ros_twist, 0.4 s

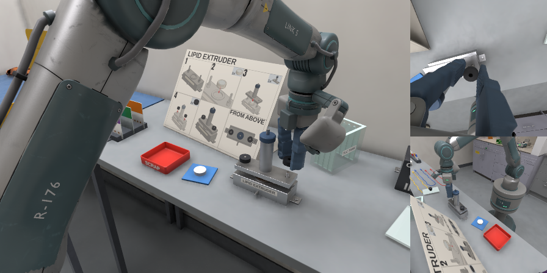R 563 -304 107, 0 0 -100, -79 -61 0, 28. Camera -7 -267 473, 84 26 -47, 28 -96 -4

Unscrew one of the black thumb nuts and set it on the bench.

twist: {linear: {x: -0.097, y: 0.036, z: -0.027}, angular: {x: 0.00, y: 0.00, z: 0.00}}
gripper: {position: 0.019}
